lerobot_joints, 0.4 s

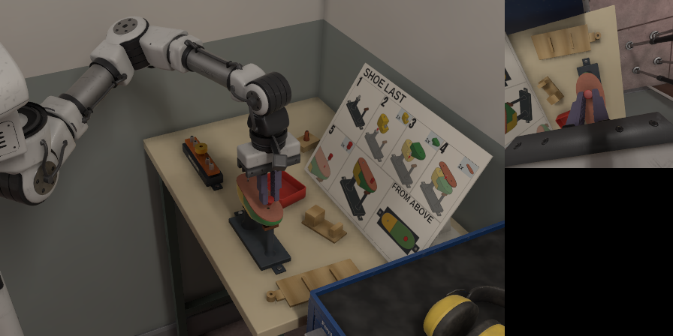R joints -31 106 83 112 -108 -88 19, 635 -213 162, 0 -4 -100, -98 19 0, 14. Torso joints 650. Base. Camera 43 -969 930, 48 65 -59, 81 -59 -1
{"j1.pos": -30.9, "j2.pos": 106.0, "j3.pos": 83.1, "j4.pos": 112.2, "j5.pos": -107.8, "j6.pos": -88.1, "j7.pos": 18.7, "grip.pos": 13, "t1.pos": 649.5, "forward.pos": 0.0, "left.pos": 0.0, "turn_left.pos": 0.0}

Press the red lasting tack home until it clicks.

{"j1.pos": -40.2, "j2.pos": 96.7, "j3.pos": 78.6, "j4.pos": 115.9, "j5.pos": -108.7, "j6.pos": -79.6, "j7.pos": 24.3, "grip.pos": 0, "t1.pos": 648.8, "forward.pos": -0.2, "left.pos": 0.0, "turn_left.pos": 0.0}
